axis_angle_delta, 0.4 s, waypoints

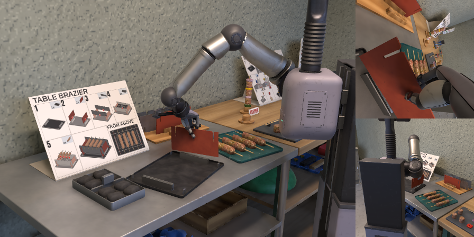R 420 -129 108, -32 7 -94, -38 -92 6, 0, tips 12 35 104, 19 44 106, 5 44 105, -9 36 47. Base. Camera 375 1358 641, 7 -95 -30, -100 -8 2

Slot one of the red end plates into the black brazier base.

position: 0.0 0.0 -0.9; rotation: -0.75 0.66 0.01 1.5; thumb: 0.2 3.0 -1.7; index: -0.3 -1.7 -0.9; middle: -0.1 -1.6 -1.0; ring: 0.0 0.0 0.0
base: 0.0 0.0 0.0
